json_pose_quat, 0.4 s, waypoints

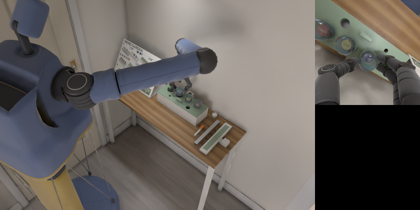R 775 -418 150, 1 0 -100, -24 97 0, 47, tips 0 -35 176, 15 35 178, -15 35 178. Base. Camera -536 -935 1441, 61 32 -72, 47 -88 0
{"arm": {"position": [0.775, -0.418, 0.150], "rotation": [0.003, -0.123, 0.992, 0.001], "gripper": 0.047, "thumb": [0.000, -0.035, 0.176], "index": [0.015, 0.035, 0.178], "middle": [-0.015, 0.035, 0.178]}, "base": [0.000, 0.000, 0.000]}

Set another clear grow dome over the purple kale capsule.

{"arm": {"position": [0.776, -0.418, 0.131], "rotation": [0.006, -0.127, 0.992, 0.000], "gripper": 0.032, "thumb": [0.000, -0.027, 0.175], "index": [0.015, 0.028, 0.177], "middle": [-0.015, 0.030, 0.177]}, "base": [0.000, 0.001, 0.000]}
